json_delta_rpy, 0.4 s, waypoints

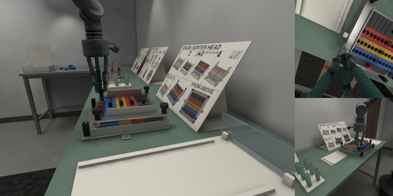R 639 4 92, 1 -1 -100, 15 -99 1, 22. Base. Camera 76 -389 248, 91 30 -30, 30 -95 -2

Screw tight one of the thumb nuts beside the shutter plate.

{"arm": {"position": {"x": -1.7, "y": -1.1, "z": 0.0}, "rotation": {"roll": 0.2, "pitch": 0.0, "yaw": -6.3}, "grip": 0.10}, "base": {"forward": -0.1, "left": 0.0, "turn_left": 0.0}}
